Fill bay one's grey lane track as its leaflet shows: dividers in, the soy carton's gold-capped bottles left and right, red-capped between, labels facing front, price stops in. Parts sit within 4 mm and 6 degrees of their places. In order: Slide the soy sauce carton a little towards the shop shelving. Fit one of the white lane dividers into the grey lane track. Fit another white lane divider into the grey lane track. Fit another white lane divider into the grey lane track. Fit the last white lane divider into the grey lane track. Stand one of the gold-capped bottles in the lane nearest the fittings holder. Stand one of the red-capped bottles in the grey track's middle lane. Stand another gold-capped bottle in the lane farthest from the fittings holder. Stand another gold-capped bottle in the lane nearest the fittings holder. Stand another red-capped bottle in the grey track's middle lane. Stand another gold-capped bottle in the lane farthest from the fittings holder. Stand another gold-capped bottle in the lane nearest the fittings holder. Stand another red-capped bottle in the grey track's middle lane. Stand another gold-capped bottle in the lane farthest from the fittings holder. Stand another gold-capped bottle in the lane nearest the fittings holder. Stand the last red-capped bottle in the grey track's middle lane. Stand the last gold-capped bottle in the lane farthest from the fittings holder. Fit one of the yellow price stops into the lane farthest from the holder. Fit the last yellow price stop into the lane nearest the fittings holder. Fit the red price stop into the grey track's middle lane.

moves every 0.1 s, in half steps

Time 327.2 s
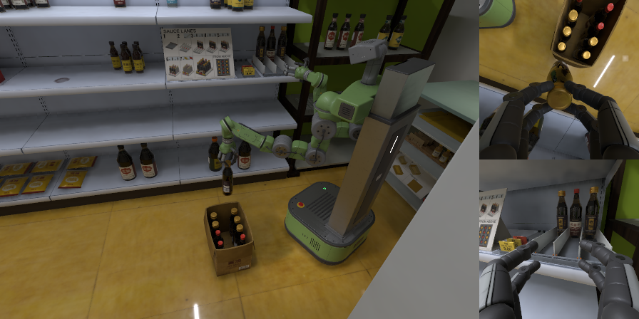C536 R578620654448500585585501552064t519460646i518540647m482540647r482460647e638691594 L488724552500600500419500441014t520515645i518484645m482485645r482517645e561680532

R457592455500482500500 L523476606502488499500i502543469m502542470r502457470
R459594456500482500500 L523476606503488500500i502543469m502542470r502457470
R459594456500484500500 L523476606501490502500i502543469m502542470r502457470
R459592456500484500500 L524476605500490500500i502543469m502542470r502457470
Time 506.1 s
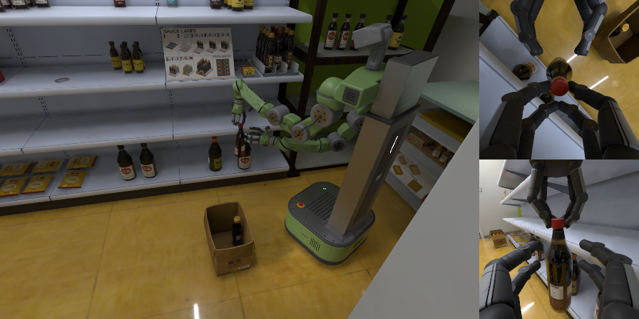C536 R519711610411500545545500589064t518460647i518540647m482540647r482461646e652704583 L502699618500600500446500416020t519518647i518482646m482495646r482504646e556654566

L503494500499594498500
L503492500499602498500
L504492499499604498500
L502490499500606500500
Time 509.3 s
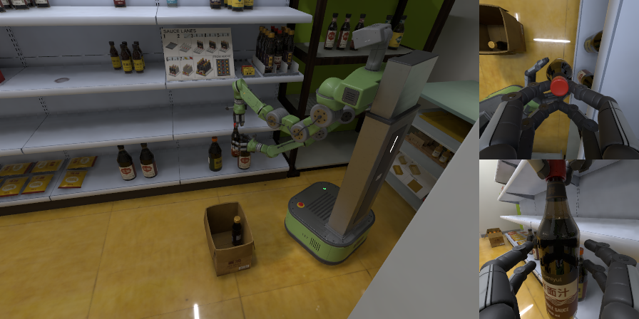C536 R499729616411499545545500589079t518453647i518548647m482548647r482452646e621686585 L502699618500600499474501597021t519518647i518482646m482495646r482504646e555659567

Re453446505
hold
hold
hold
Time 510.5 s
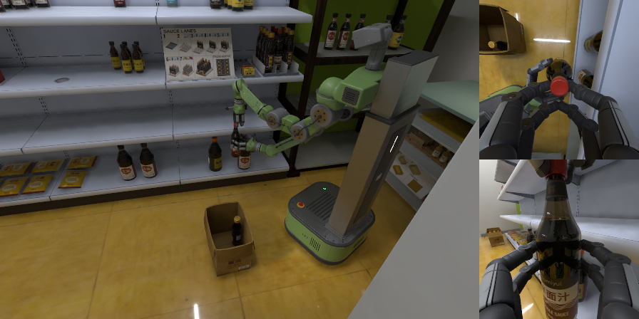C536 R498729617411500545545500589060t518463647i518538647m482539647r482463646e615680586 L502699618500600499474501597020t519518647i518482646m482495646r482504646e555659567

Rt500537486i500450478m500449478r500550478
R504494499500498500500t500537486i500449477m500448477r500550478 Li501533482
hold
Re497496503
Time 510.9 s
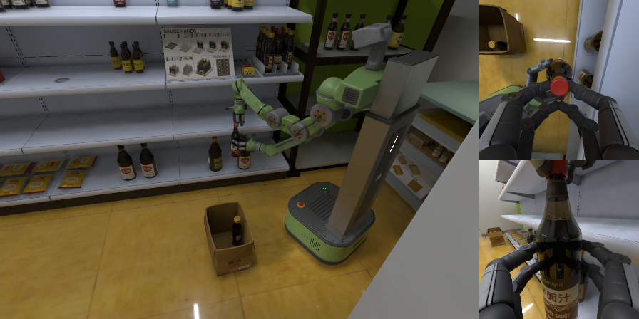C536 R498729617410500544544500590058t518464646i518538646m482538646r482465646e616681586 L502699618500600499474501597020t519518647i518482646m482495646r482504646e555659567

hold
hold
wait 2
L503496500t500483494i501526488m500523487r500477487
Lt500494498i500509497m500508496r500492496
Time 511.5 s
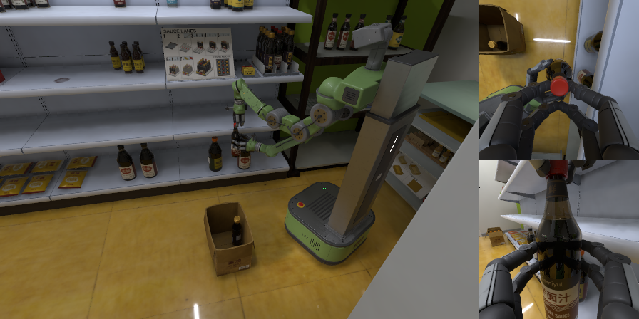C536 R498729617410501544544500590058t518464646i518538646m482538646r482465646e615680586 L502700619500600499474501597021t519518647i518482646m482494646r482504646e555659567

Lt500501500i500499500m500499500r500501500
Lm500499500r500501500
Lt500501500i500499500m500499500r500501500
Lt500502500i500499500m500498500r500502500
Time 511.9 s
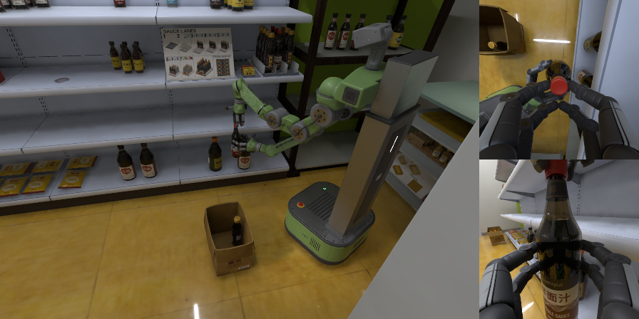C536 R499730617410501544544500590058t518464646i518538646m482538646r482465646e615680586 L501699619499600499474500597025t519520647i518479647m482492646r482507646e555659567

Lt500506500i500495500m500493500r500507500
Lt500510499i500488499m500482500r500518500
Lt500507499m500483500r500518500
Lt500502500i500495500m500487500r500514500
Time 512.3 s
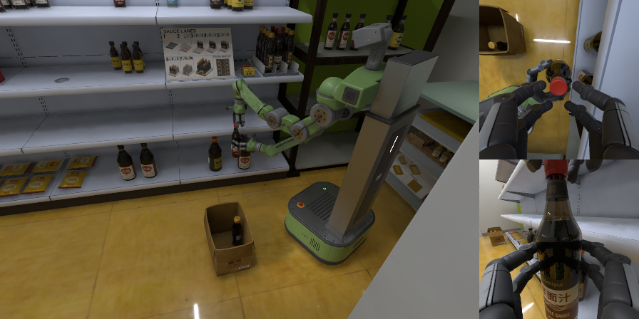C536 R499729617410501544544500590058t518464646i518538646m482538646r482465646e615680586 L501699619499600499474501597040t519528647i518472646m482482646r482517646e555659567

R503492500 Li500501500
Li500504500
Li500504500
L503488497
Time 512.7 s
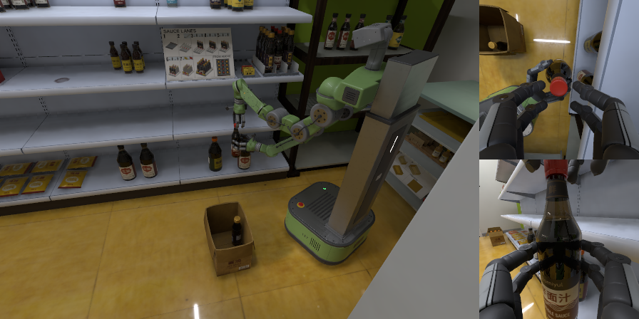C536 R499729617410501544544500590058t518464646i518538646m482538646r482465646e615680586 L502699619499600499474501597041t519528647i518471646m482473646r482527646e555659567

L503476497
L504458499
L503446500
R509494495e523528496 L503452500
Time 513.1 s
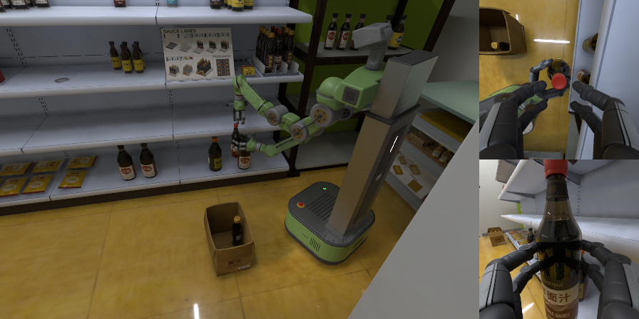C536 R499729617410500544544500590058t518464646i518538646m482538646r482465646e615680586 L501692619499600499474500597039t519528647i518473646m482473646r482527646e555653568

R522494489 L503470497
R547490479 L503492495500492500500
R567482471501500502500 L505510493500484500500
R584472472501502502500 L505528491500474500500
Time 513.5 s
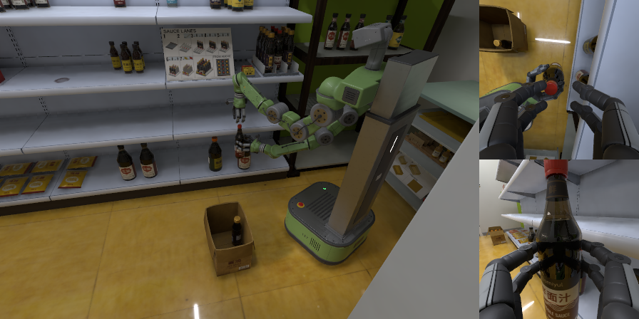C536 R505729614410501544544500590057t518464646i518538646m482538646r482465646e634696584 L501689618499600499470501596039t519528647i518473646m482473646r482527646e555651567

R592458486 L503538487500464500500
R587438511501506504500 L503542487500460500500
R575420537502508506500 L504546486500460500500m500499501
R569422552501510504500 L503542487501462502500
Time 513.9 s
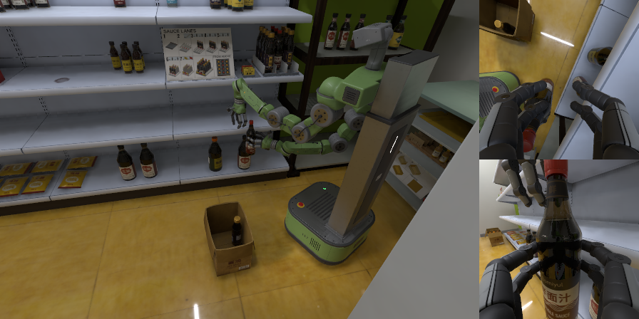C536 R525719614412501547547500588057t518465646i518538646m482538646r482465646e657706584 L502699616500600499444501583039t519528647i518473646m482473646r482527646e556657565

R567424556501510502500 L501544486501460502500
R567420556501510502500 L503542487501460502500
R567420556503510503500 L504542486500460500500
R563418554503510503500 L504542486500462500500
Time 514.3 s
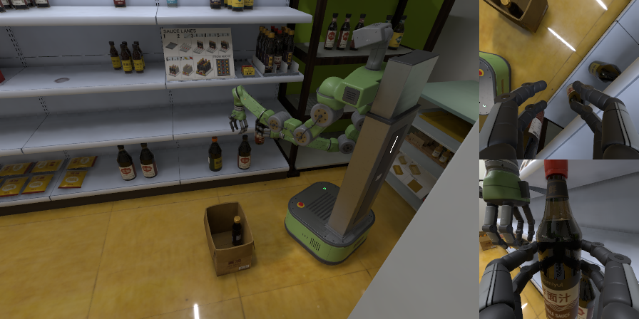C536 R539704626415501553553500585057t518465646i518538646m482538646r482465645e669708584 L502709613500600499422501563039t519528647i518473646m482472647r482527646e558663562

R559414550501512502500 L504542486500462500500
R555408545500512503500 L503542487501460502500
R551404543500512503500 L501542486501460502500
R546400540501510502500 L501542486500460500500
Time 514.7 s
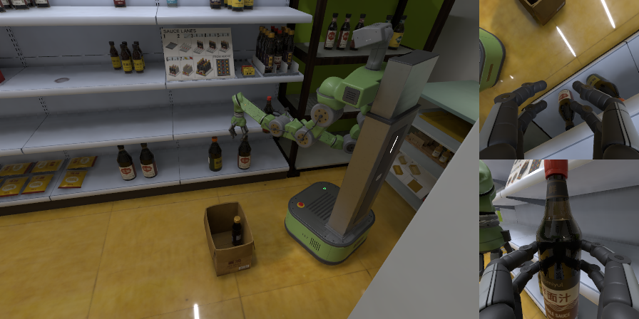C536 R551687636419501559559501581057t518465646i518538646m482538646r482465645e675707584 L502718610500600499407500537039t519528647i518473646m482472647r482527646e559667560

R542396535501510502500 L504544486500462500500
R538394531501512502500 L503542485501462502500
R532392526501512502500 L503542482501460502500
R526390522501510502500 L502542480500460500500
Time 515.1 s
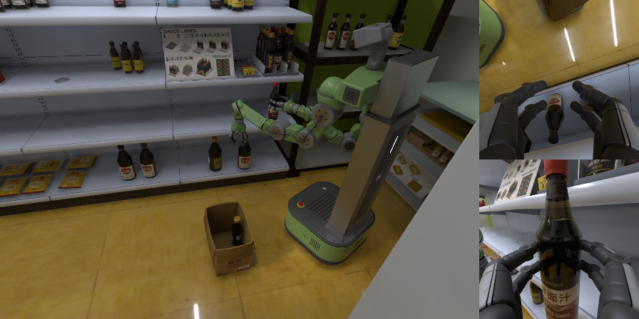C536 R558668642423501564564501577057t518465646i518538646m482538646r482465645e671705586 L502727608500600500401500513039t519528647i518473646m482472647r482527646e560672557

R522388518501510502500 L502542477500460500500
R523388515501510502500 L502540475501462502500
R523388515501510502500 L503540469500462503500
R523388515500510500500 L503540466498462501500
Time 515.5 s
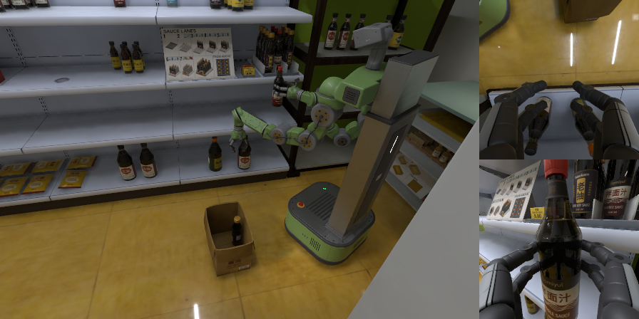C536 R564643647428500570570501572057t518465646i518538646m482538646r482465645e659699589 L502737602500600499402500480039t519528647i518473646m482472647r482527646e562676553

R523388515500510500500 L503540463500460500500
R523388515500510503500 L502540459500460500500
R523388515500510503500 L501538455501462502500
R524390516500510500500 L504536448501462502500
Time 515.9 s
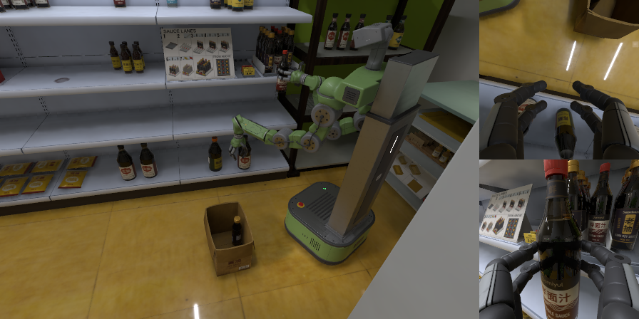C536 R567623650433500574574501567057t518465646i518538646m482538646r482465645e644688594 L502745595501600499410500456039t519528647i518473646m482472647r482527646e565681548

R525394518500508500500 L504536442500460500500
R527412527501506502500 L503536438500460500500
R528434537501504502500 L504536432500462500500
R524460535 L504536424500462500500
